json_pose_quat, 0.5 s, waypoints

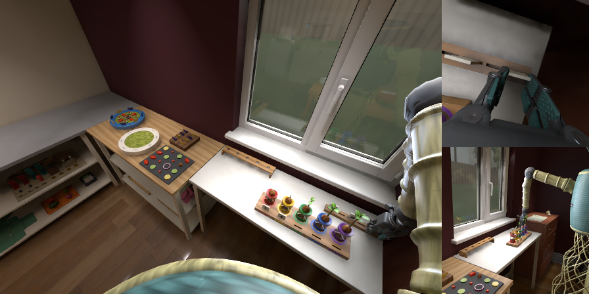R 617 -609 849, 19 -9 -98, -40 -92 0, 38. Base. Camera 132 18 1668, 73 17 -67, 23 -97 0
{"arm": {"position": [0.617, -0.609, 0.849], "rotation": [0.023, 0.974, -0.201, 0.101], "gripper": 0.038}, "base": [0.000, 0.000, 0.000]}

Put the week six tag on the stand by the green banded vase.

{"arm": {"position": [0.616, -0.609, 0.864], "rotation": [0.024, 0.973, -0.203, 0.103], "gripper": 0.026}, "base": [0.000, 0.000, 0.001]}
